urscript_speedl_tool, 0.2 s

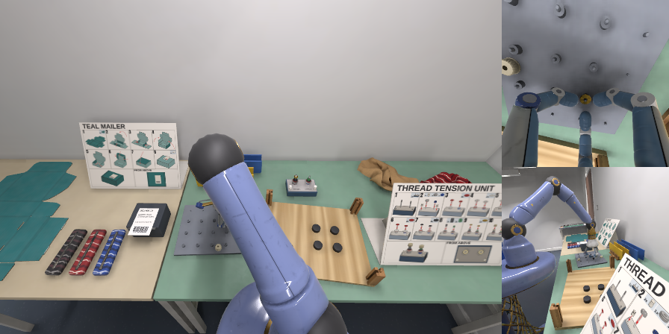R -95 761 495, 1 100 -1, 27 0 96, 25, tips 0 -20 132, 18 10 132, -18 10 132. Base. Camera 789, 0 69 72, 100 0 0

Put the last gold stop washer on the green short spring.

speedl(in_tool([0.001, 0.001, 0.034, 0.00, 0.00, 0.00]), a=5)
rq_move(211)
set_thumb([0.000, 0.000, 0.000])
set_index([0.000, 0.000, 0.000])
set_middle([0.000, 0.000, 0.000])
set_base([0.000, 0.000, 0.00])
